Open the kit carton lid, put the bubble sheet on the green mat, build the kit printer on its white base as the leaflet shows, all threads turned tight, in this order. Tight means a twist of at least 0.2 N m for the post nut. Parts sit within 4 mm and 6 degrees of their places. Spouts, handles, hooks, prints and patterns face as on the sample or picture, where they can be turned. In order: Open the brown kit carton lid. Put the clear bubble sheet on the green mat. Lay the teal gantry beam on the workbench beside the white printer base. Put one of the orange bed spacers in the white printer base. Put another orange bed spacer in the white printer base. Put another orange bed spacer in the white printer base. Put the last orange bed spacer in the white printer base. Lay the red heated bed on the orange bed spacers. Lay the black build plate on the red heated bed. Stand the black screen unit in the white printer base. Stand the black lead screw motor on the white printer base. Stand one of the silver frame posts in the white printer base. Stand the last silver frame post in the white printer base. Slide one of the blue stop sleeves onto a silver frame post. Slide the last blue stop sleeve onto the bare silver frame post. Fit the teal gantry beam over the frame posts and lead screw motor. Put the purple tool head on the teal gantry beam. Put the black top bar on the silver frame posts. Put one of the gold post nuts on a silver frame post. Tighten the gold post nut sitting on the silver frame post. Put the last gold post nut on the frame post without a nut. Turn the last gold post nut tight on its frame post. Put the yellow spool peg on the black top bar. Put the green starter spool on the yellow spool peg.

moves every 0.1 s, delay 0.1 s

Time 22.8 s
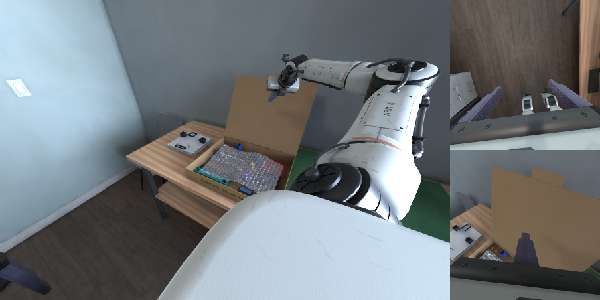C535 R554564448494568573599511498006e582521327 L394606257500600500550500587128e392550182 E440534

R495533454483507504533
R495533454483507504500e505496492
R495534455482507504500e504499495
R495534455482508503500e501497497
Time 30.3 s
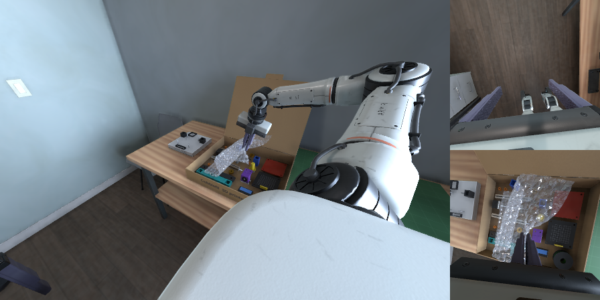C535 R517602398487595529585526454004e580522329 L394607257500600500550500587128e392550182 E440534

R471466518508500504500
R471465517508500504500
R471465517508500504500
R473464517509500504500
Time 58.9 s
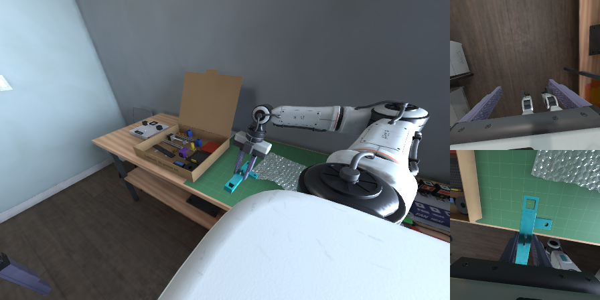C535 R511615362477597494583516447032e589540325 L394606257500600500550500587128e393550181 E440534

B544500492
B550499492
B555499491
B559499489
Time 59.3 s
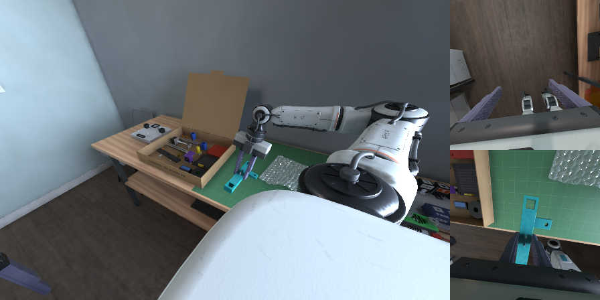C535 R511615362477597494583516447032e591540324 L394606257500600500550500587128e395550181 E440534

B563500489
B566500489
B568499488
B569499487
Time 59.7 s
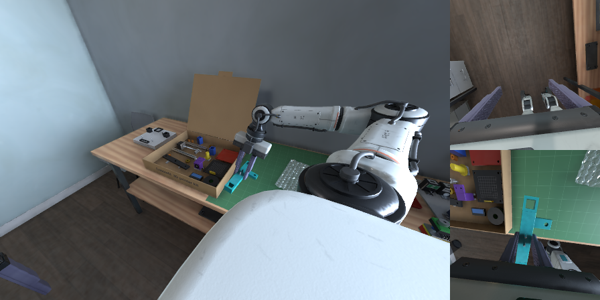C535 R511615362477597494583516447032e589540326 L394607257500600500550500587128e392550183 E440534

B569499488
B568499488
B567499488
B565499489
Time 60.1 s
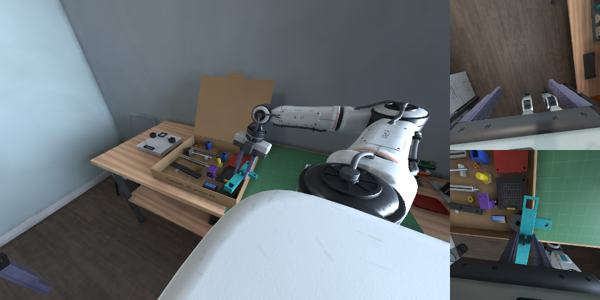C535 R511615362477597494583516447032e589540326 L394607257500600500550500587128e392550183 E440534

B562500489
B558500490
B553500491
B548499492
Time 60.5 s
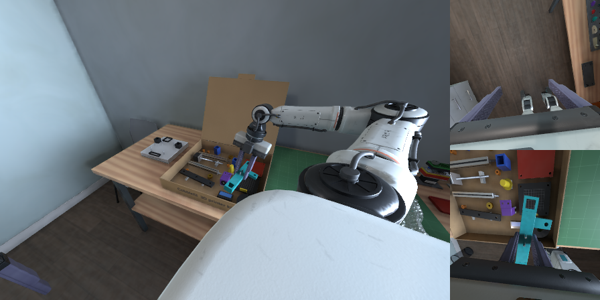C535 R511615362477597494583516447032e591540324 L394607257500600500550500587128e395550181 E440534

B542499492
B535500493
B528500495
B520500497
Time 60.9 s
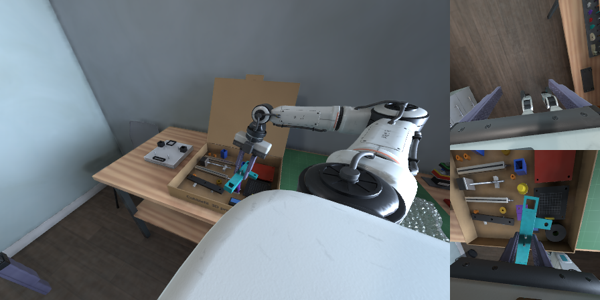C535 R511615362477597493583516447032e589540325 L394607257500600500550500587128e392550182 E440534

B513500498
hold
B505500501
B512500503
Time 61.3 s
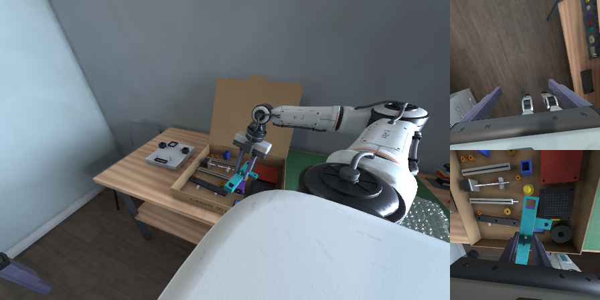C535 R511615362477597494583516447032e589540325 L394607257500600500550500587128e392550182 E440534

B523500505
B533500506
B541500508
B548501510
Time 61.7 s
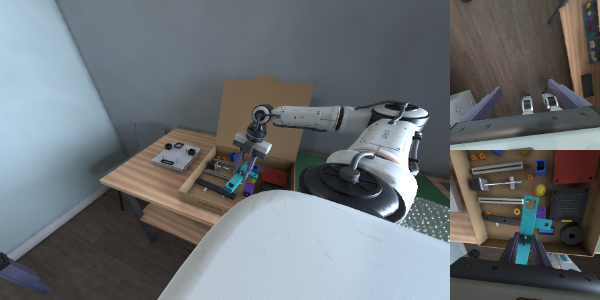C535 R511615362477597494583516447032e588540326 L394606257500600500550500587128e392550182 E440534

B555501512
B560501513
B564500513
B566501514
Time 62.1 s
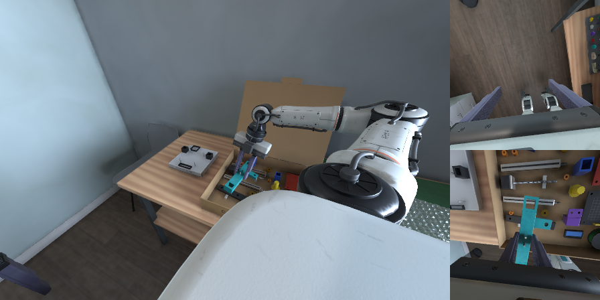C535 R511615362477597494583516447032e592540323 L394606257500600500550500587128e395550181 E440534

B566501514
B566501514
B564501513
B560501513
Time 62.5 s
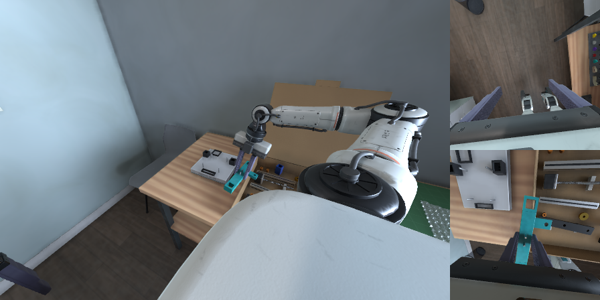C535 R511615362477597494583516447032e592540323 L394606257500600500550500587128e395550181 E440534

B555500512
B550500511
B543500509
B535500507
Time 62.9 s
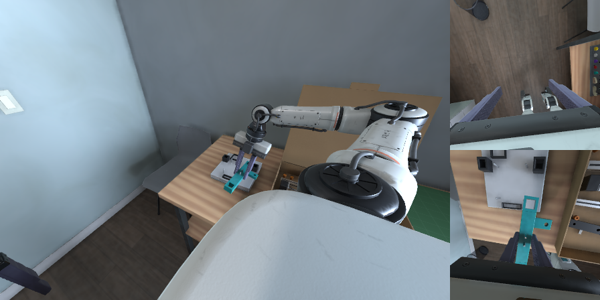C535 R511615362477597493583516447032e591540324 L394607257500600500550500587128e394550181 E440534

B526500505
B516501503
hold
hold
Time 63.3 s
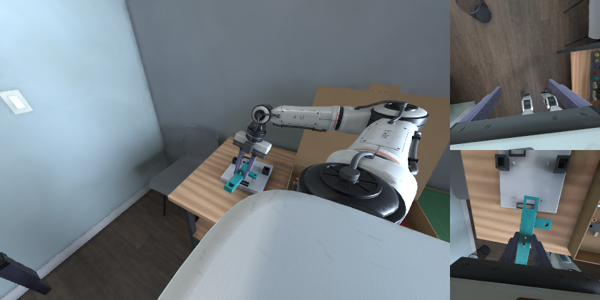C535 R511615362477597493583516447032e589540325 L394607257500600500550500587128e393550182 E440534

hold
hold
hold
hold
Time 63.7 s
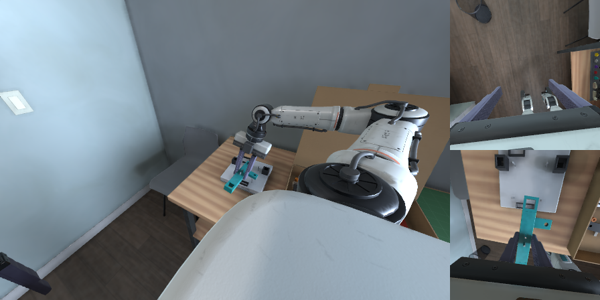C535 R511615362477597494583516447032e589540325 L394607257500600500550500587128e392550182 E440534

hold
R500502498500497500500
R499506496501493499500
R498510493502487498500
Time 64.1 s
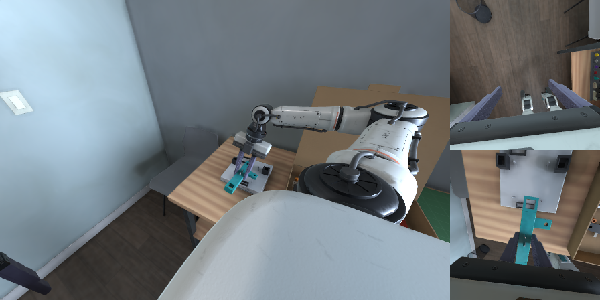C535 R510616361478597493586516451032e588540326 L394606257500600500550500587128e392550182 E440534

R497514490503481497500
R496516489503478496500
R496516488503478496500
R496517488503478497500
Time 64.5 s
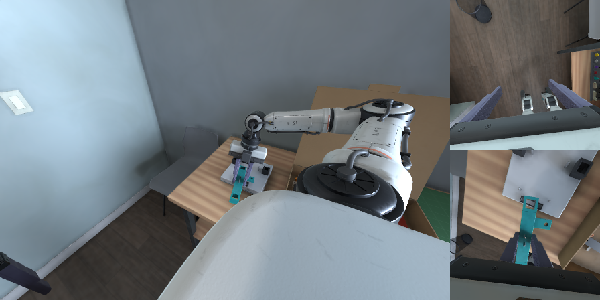C535 R509622357485599492597513477032e585540329 L394606257500600500550500587128e392550182 E440534

R497517489503478497500
R497517489503478497500
R496516489502477497500
R496516489503477496500
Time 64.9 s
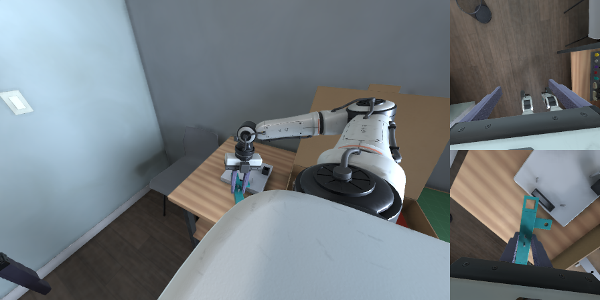C535 R508630352493599492599508512032e581540333 L394606257500600500550500587128e392550182 E440534

R497518489503478496500
R497521489503479497500
R497524490502480497500
R498525494502487498500
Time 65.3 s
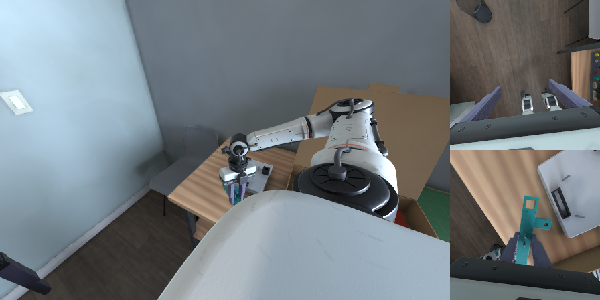C535 R506640347501600496588501548032e573543340 L394606257500600500550500587128e392550182 E440534

R499525498501494500500
R500520500
R500514500500500500500
R500508500
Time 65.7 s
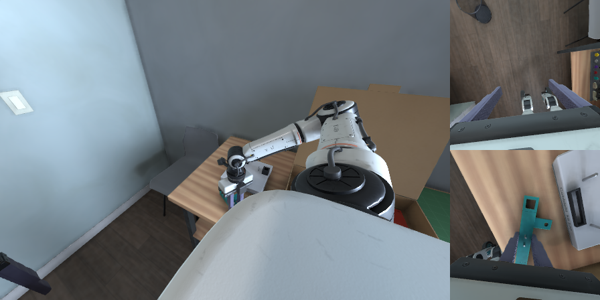C535 R506649346502600496585500553032e569545342 L394606257500600500550500587128e392550182 E440534

R500504500500500500512
hold
R500501500
hold
hold
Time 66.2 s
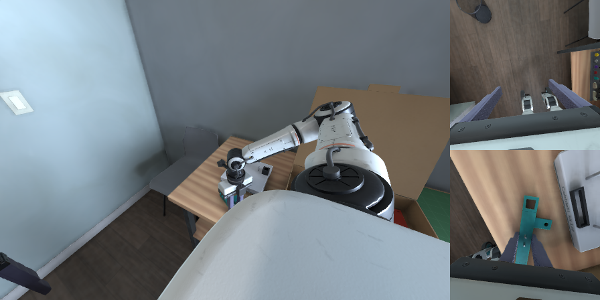C535 R506650347502600496585500553040e569545343 L394607257500600500550500587128e392550183 E440534

hold
hold
hold
R500499500
R500494500
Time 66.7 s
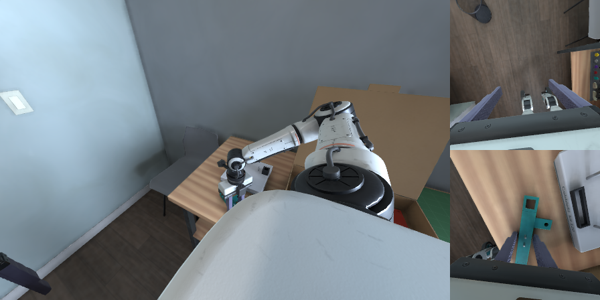C535 R506650346502600496585500553044e569545342 L394607257500600500550500587128e392550182 E440534

R500487500
R500480500
R499475500
R500478500e508499495
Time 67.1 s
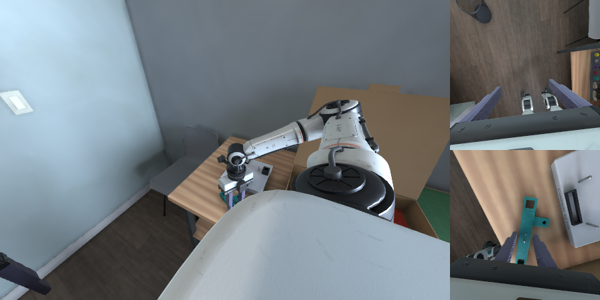C535 R506643347502600497585500553044e571543341 L394607257500600500550500587128e392550182 E440534

R500484500e506502497
R500492500
hold
hold
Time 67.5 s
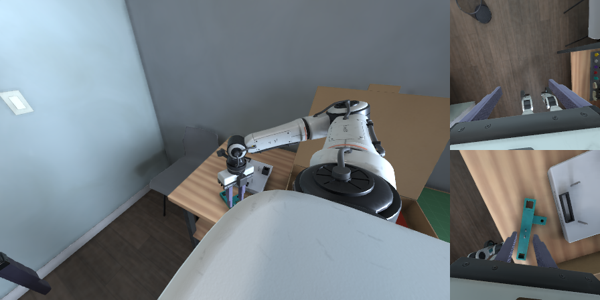C535 R506637347502600497585500553044e574543339 L394606257500600500550500587128e392550182 E440534

hold
R509496501500504500486
R519491503500508500500
R530485506501512500500
R537481508501515500500
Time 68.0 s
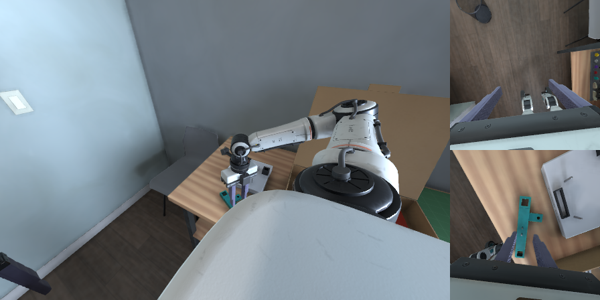C535 R510636347502600496588500548044e578542336 L394607257500600500550500587128e392550182 E440534

R541480508500516500500
R541480508500516499500
R541480508501517499500e526493464
R541480508501517499500e522496465
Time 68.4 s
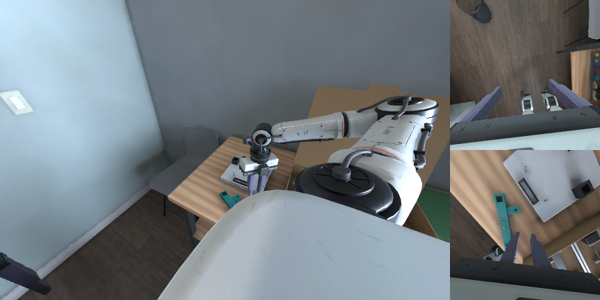C535 R527627351501600497597500525030e591536322 L394607257500600500550500587128e392550182 E440534

R541481507500516500500
R540481508500516500500
R532484507501513499500
R523489504500509499500
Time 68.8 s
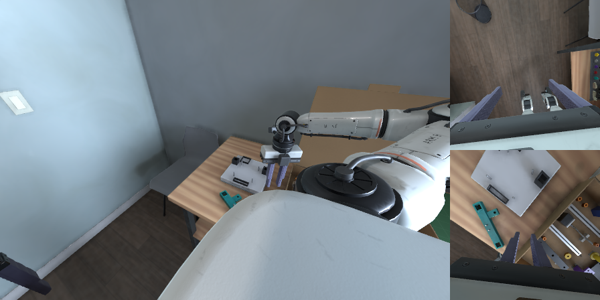C535 R547617354500600498600500497030e600533304 L394607257500600500550500587128e392550182 E440534

R511495502500505500500
R504499501
hold
hold
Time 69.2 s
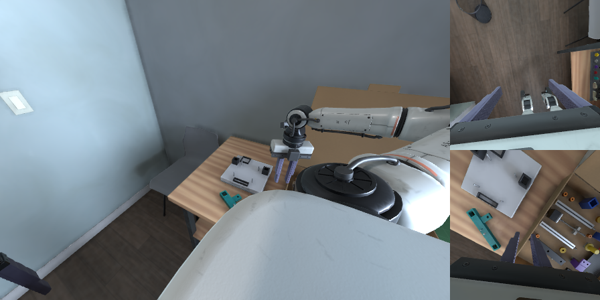C535 R551615355500600498600500491030e601532302 L394606257500600500550500587128e392550182 E440534

hold
R500501498498499500500
R500503494496499501500
R500505489495500501500e498490501
R501505486493500502500e496484502
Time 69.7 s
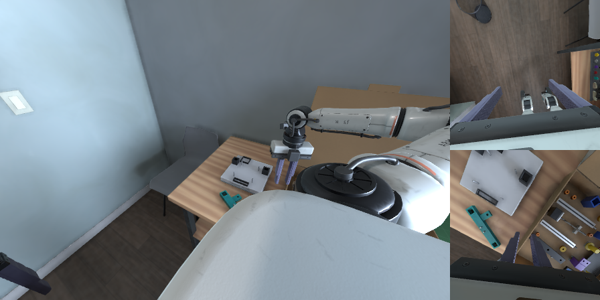C535 R551616353499600494600501492030e601532302 L394606257500600500550500587128e392550182 E440534

R502505483491501504500e495481501
R502506481490502504500e494479502
R503505481490503505500e492476502
R503504483490504505500e489474505
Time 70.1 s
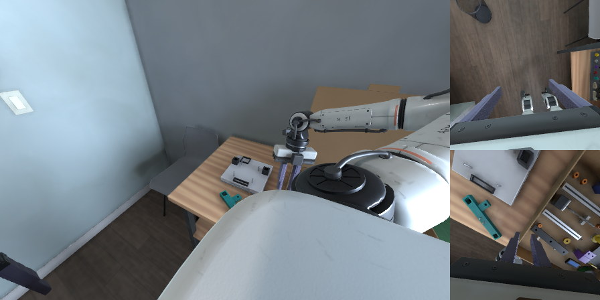C535 R552619345494598481599504489030e599524303 L394607257500600500550500587128e392550182 E440534

R504503485491506505500e487473506
R506502489493508504500e484472507
R509501495495510503500e481472509
R511500501497511503500e479473510
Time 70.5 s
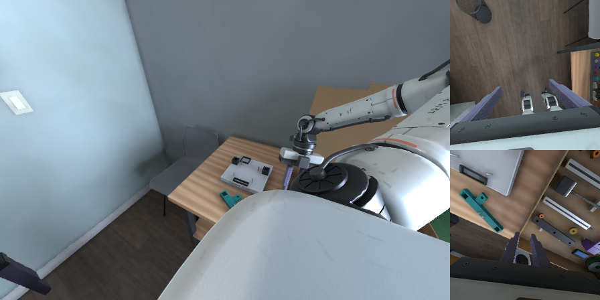C535 R555620340484594470597509478030e593512306 L394606257500600500550500587128e392550182 E440534

R514500506500511501500e477474511
R518500512502512499500e475476512
R522500517504512497500e474479513
R526499520506511495500e474482513
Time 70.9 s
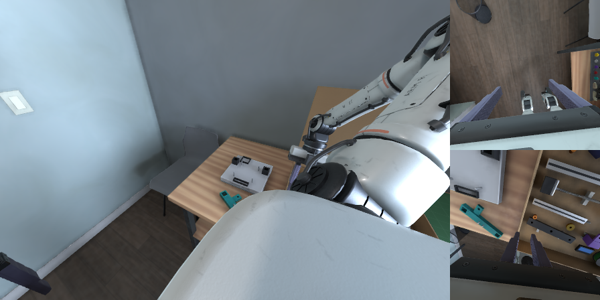C535 R562620344479594474592510461030e583501311 L394606257500600500550500587128e392550183 E440534

R529498522507510493500e474484512
R531496523508509492500e475487512
R531495523508508492500e476489511
R530494521508506491500e478492511
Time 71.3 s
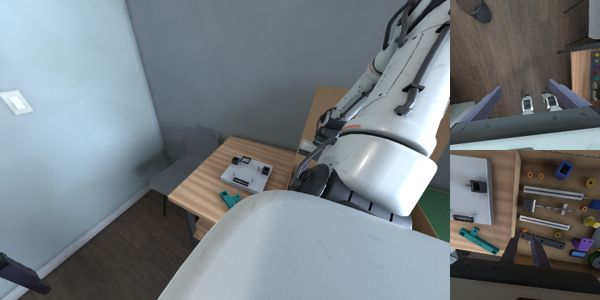C535 R577618355487599489585505447030e569493318 L394606257500600500550500587128e392550182 E440534

R527494518507504492500e481494509
R524493516506504493500e485496507
R519494512505503494500e488497506
R512496507503501496500e492498504
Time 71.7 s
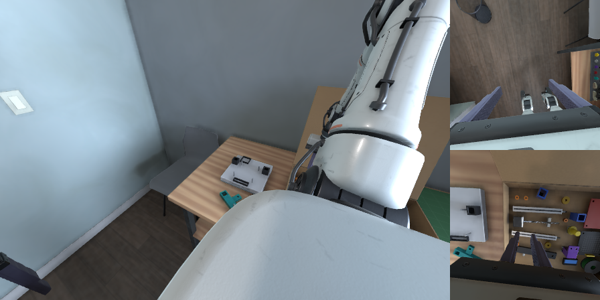C535 R587615361498600499582501443030e562491321 L394606257500600500550500587128e392550182 E440534

R506498504
R501500502500500499500
R500500500
hold
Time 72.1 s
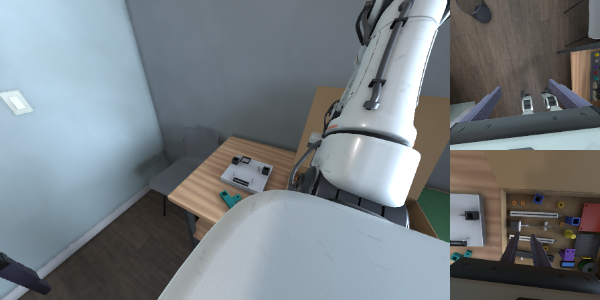C535 R589615363500600500582500443030e561491322 L394606257500600500550500587128e392550182 E440534

hold
hold
R498496499
R496494497
R489500490499499501500
